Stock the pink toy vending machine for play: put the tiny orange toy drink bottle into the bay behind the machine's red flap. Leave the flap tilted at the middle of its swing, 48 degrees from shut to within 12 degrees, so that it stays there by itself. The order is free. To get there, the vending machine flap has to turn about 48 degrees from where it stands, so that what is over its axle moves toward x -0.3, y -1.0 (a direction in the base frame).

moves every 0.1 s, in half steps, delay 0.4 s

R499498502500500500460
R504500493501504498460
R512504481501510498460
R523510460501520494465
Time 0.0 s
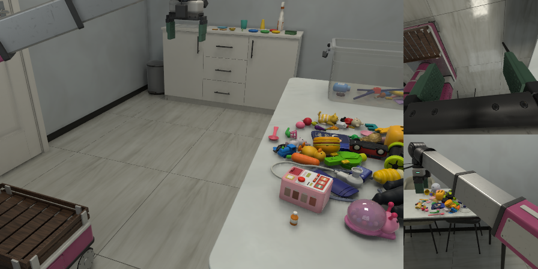C525 R492536506500600500593500464094e469495499

R535516440501530491500
R544522426502538489500
R549524422504540490500
R548524424505540489500
R546524423503540488500
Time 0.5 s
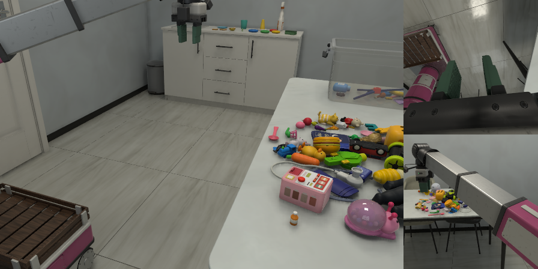C525 R495538500503600501590498456026e471496495

R546524423502542489500
R547526421502542489500
R547526421502540489500
R546526423503540488500
R546526423503540488500
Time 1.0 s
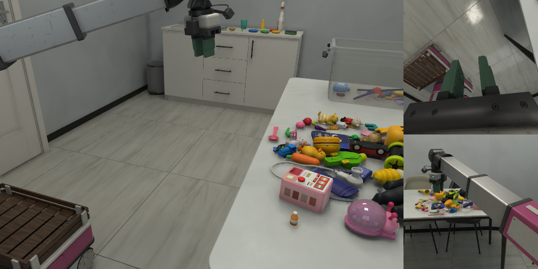C525 R507545481512599501569492428026e477502478

R546526423502540489500
R546528423502540489500
R546528423502540489500
R544530421503540488500
R545530424502540489500
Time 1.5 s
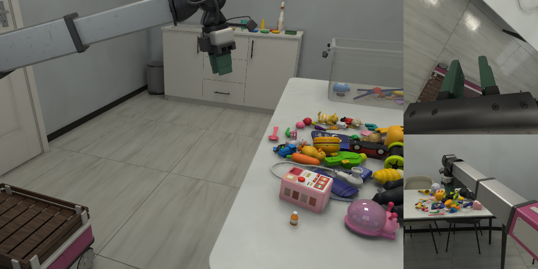C525 R519552461521598498538490408026e484510461

R543532423502540489500
R545532424502540489500
R543532423503540488500
R544534426503540488500
R542536425502540489500
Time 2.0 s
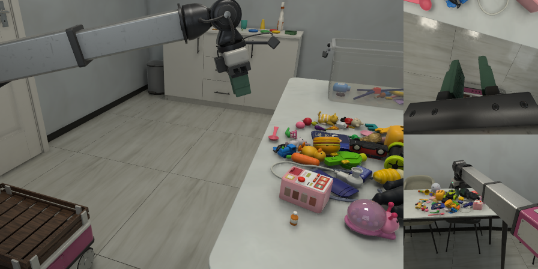C525 R531560441528596492503490401026e492518446

R542536425502540489500
R541540427502540489500
R541542427502540489500
R535534440502534489500
R526526455503526492500
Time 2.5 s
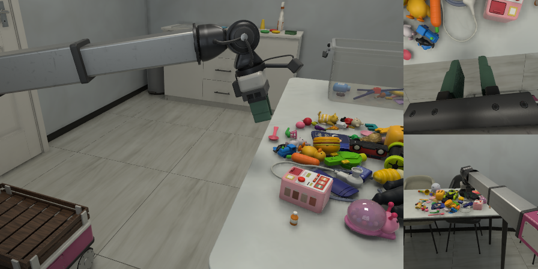C525 R542570422533593483468494405026e500527432

R512514477500514496500
hold
R500496500
R499496502500500500500
hold
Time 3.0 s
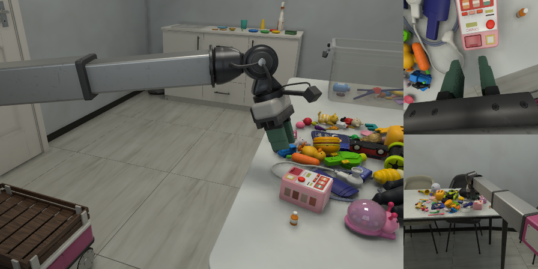C525 R551579406534591476442500418026e509537421

R500498500
R505502496498502496500
R514508490494502491500
R524520480488502485500
R531526472486502482500
R526528476487502483500
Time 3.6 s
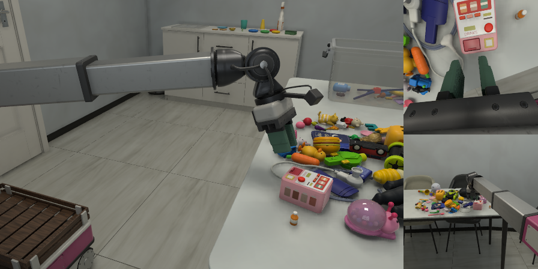C525 R551580405534591475441500419026e510538420

R517520484491502488500
R509514494
R504512498
hold
hold
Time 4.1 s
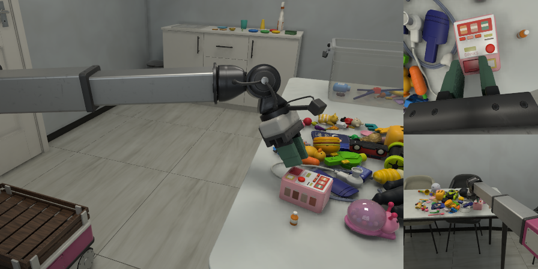C525 R558586400544583466440500420026e511546419

R498498499500500500474
hold
hold
hold
hold
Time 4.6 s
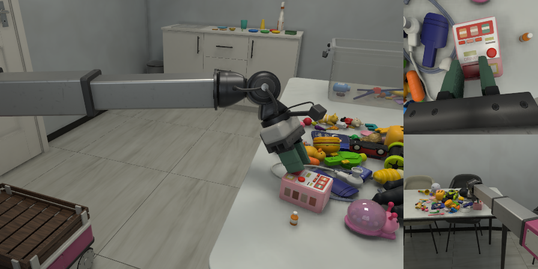C525 R559588399546582465439500420026e511549419

R499498502
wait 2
R499498502506500509500
R500498500513500517500
R503498499519500526500
R504498498523500531500
R504498498524500534500
R504498498524500534500
R503498499527500533500
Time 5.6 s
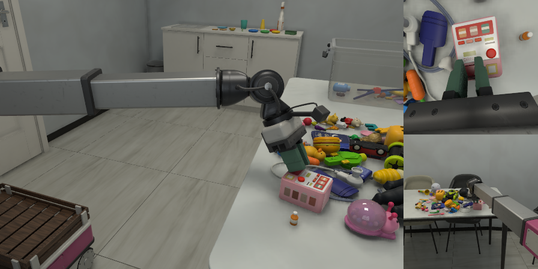C525 R559588399541586469439500420015e514548417

R503498499527500533500
R503498499525500532500
R503498499525500532500
R503498499523500531500
R501498498519500526510
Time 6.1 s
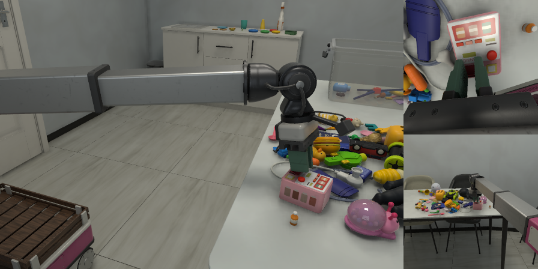C525 R559588398515598488439500420015e527542408

R501498498511500516506
hold
R499496502
R496494502499500497500
R496486502494500491500
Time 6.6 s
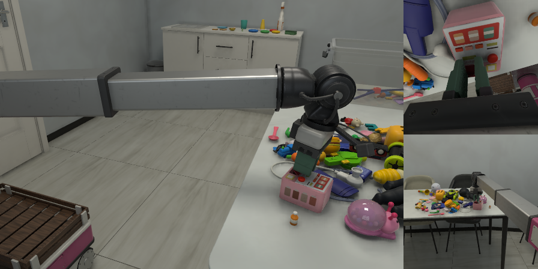C525 R560589398489599509440500420015e541542398

R494478506488500485500
R475478522484500481500
R456488534487500480500
R452498536491500488500
R464506527496500495500
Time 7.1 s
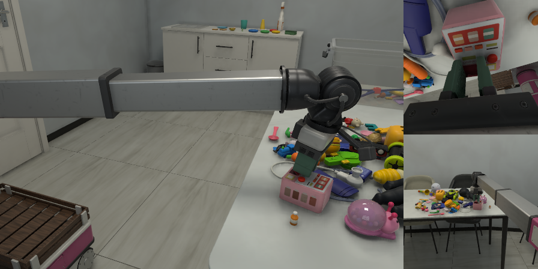C525 R560588398488599510439500420021e541542398

R483516516
R498522503
R509510494
R514490490
R514480490
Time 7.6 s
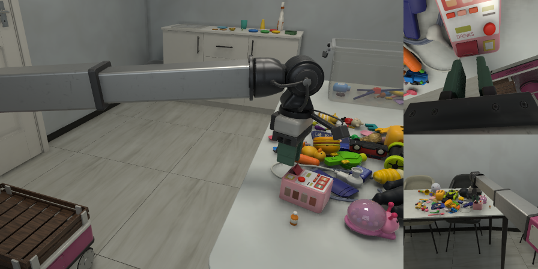C525 R552586404500600500439500420021e528540408

R512484491
R509492494
R507496497
R503498499
hold
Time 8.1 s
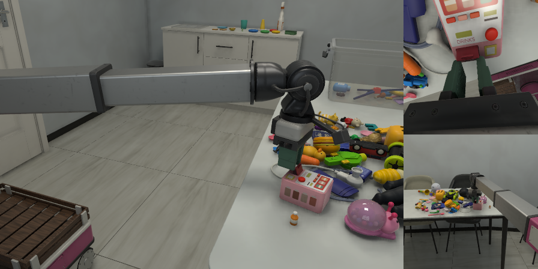C525 R554588403500600500439500420021e529541406

hold
hold
hold
hold
R498492503
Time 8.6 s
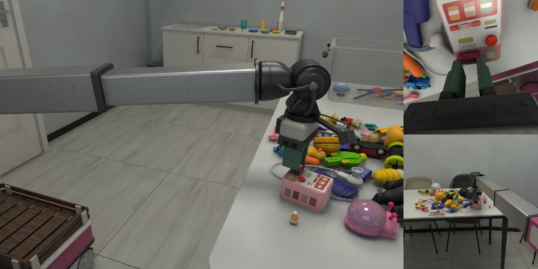C525 R555587402500600500439500420021e531541405

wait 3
R495486504500500500509
R491474499
R484470473
R478478441
R474494418
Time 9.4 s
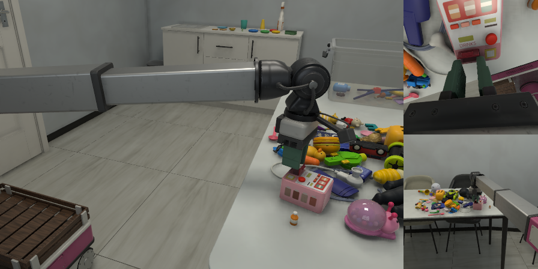C525 R555587402500600500439500420021e531540406

R473510410
R476530414
R478540425
R484536450
R490524470
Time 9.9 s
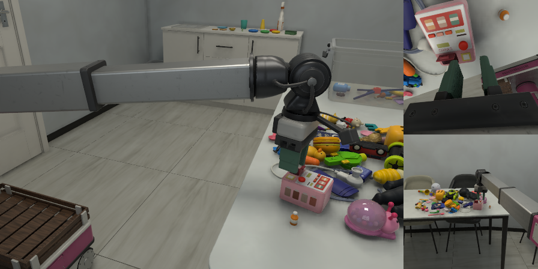C525 R551583390500600500439500420030e527536397

R496510488498500499500
hold
hold
hold
hold
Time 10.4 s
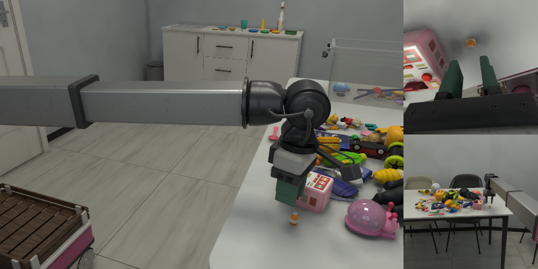C525 R547592376500600501439500420030e523544382

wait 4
R502510501500500500486
R506522499
R506528499
R501524498
R499514502
R499502502
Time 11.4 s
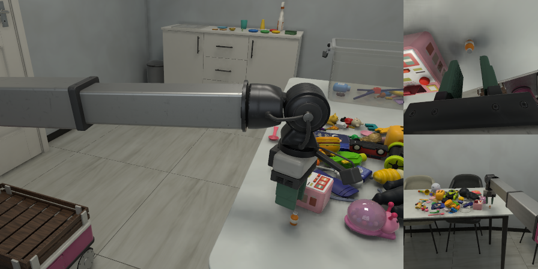C525 R547593375500600500439500421017e523545382

hold
R499494502500500500484
R499496502
hold
hold
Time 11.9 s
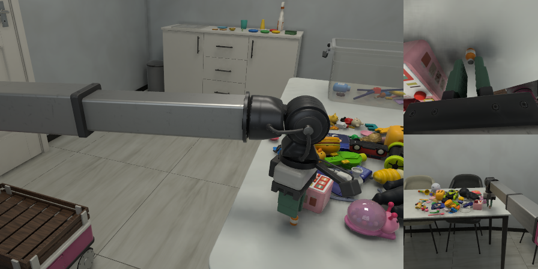C525 R548598375500600500439500421016e524550381

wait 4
R498496499
hold
hold
hold
R499482506500500500505
R498466515
R499440532
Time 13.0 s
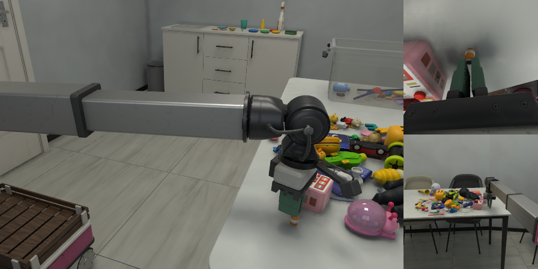C525 R548598375500600500439500421007e523550381

R500424549
R500422568
R499436577
R499462570
R499480551
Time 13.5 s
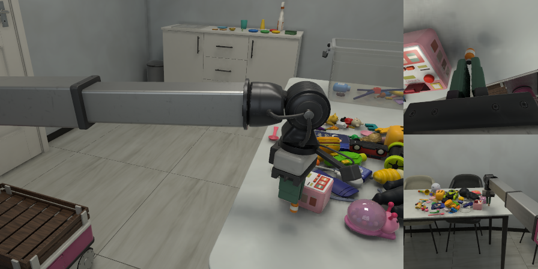C525 R548590379500600500439500420007e523545383

R499494525
R500496512
hold
R499496502
hold
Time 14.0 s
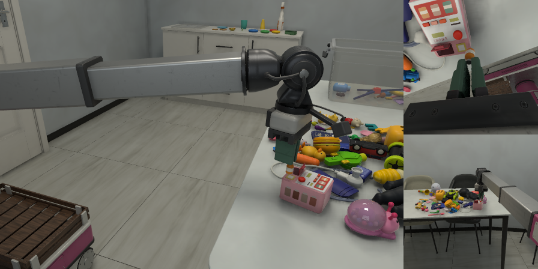C525 R548580394500600500439500421007e523534398

R501498503
R505498510
R515498521
R525498535
R529504537
R526514530
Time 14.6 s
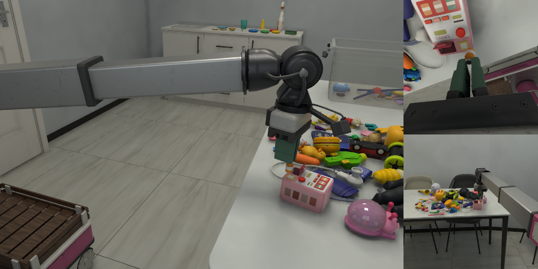C525 R548580395500600500439500420007e524534399

R518520521
R507520511
R501522503
R497526501
R499526502
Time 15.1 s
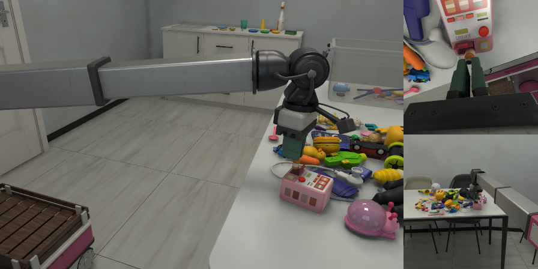C525 R554582401500600500439500421007e529535405

R499520502
R500512500
hold
R499498502
hold
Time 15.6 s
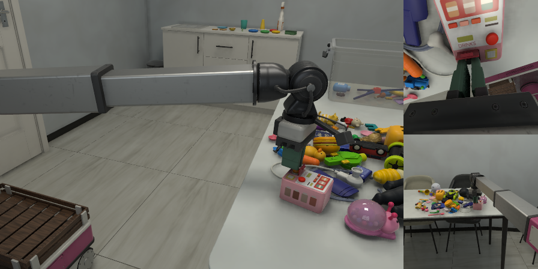C525 R555589402500600500439500420007e530542406

hold
R499496502500500500510
R499496502500500500505
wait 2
R499490502
R496476502
R496466502
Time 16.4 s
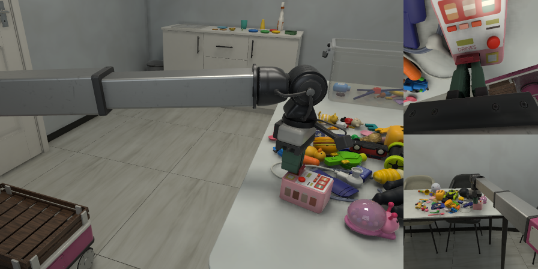C525 R555591402500600500439500421007e530543406

R499462502
R511470493
R530484479
R543496468
R548500464
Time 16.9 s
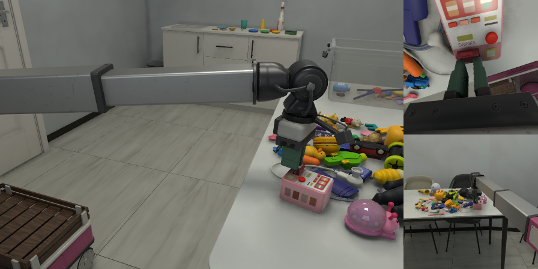C525 R554587402500600500439500421012e530540406

R539506472
R522516483
R504520498
R492512505
R485504509
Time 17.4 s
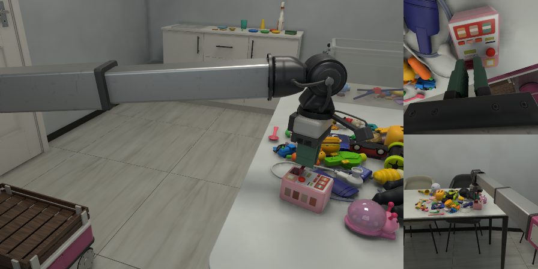C525 R562584397500600500439500420012e538537401

R484498511
R486496510
R490496508
R494496506
hold
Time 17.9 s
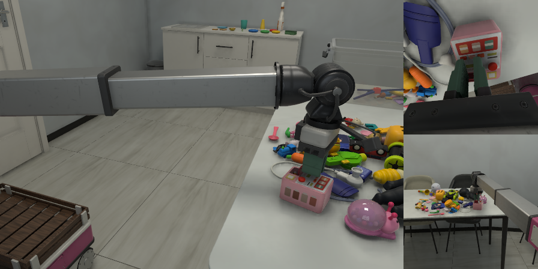C525 R564588395500600500439500420012e539541400

hold
hold
R503490499
R504480498500500500540
R500466500500500500540
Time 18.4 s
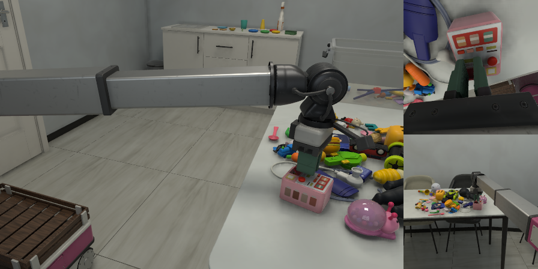C525 R562588397500600500439500421012e537541401

R491454506498500499540
R481444516498500499540
R470440526500500500540
R462444531500500500518
R459452531
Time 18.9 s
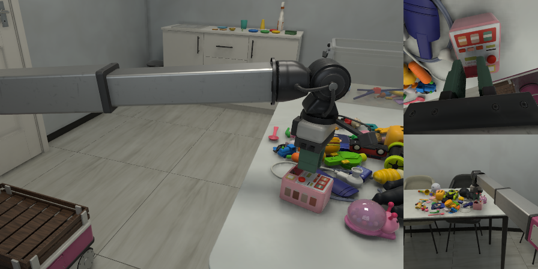C525 R562585396500600500439500421036e538538401

R465464525
R474476519
R486488510
R494494506
hold
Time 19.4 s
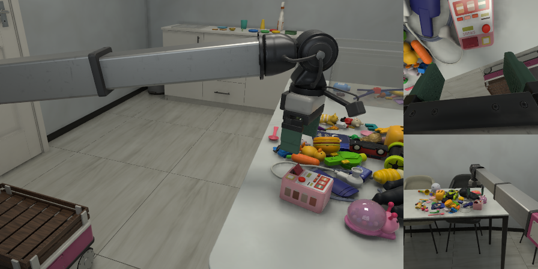C525 R555572402500600500439500421094e531527406

hold
hold
hold
hold
hold
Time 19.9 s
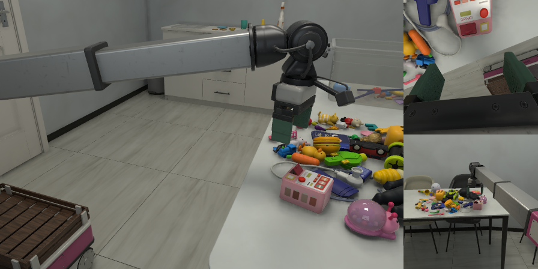C525 R552569404500600500439500420094e527524408

hold
hold
hold
hold
hold
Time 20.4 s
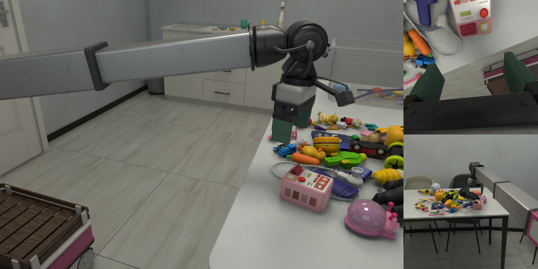C525 R552570404500600500439500421094e527524408

done
